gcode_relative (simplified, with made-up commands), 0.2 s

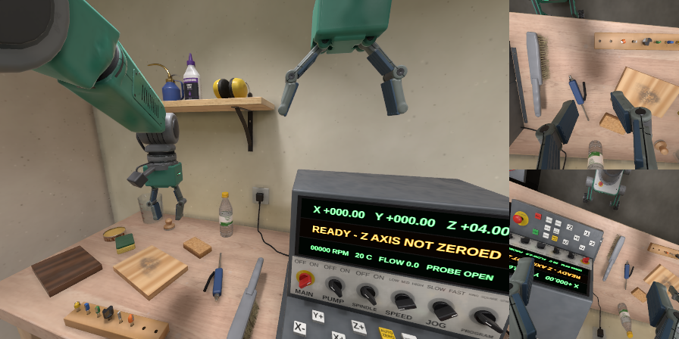R 398 -52 1494, 0 0 -100, 0 100 0, 116. L 534 302 1258, -1 1 -100, -17 99 1, 42. Base. Camera 136 15 1481, 96 15 -23, 15 -99 0

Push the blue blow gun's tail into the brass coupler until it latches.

T2 G91 G1 X16.6 Y-20.6 Z-38.1 A0.2 B0.0 C2.3 S42.3
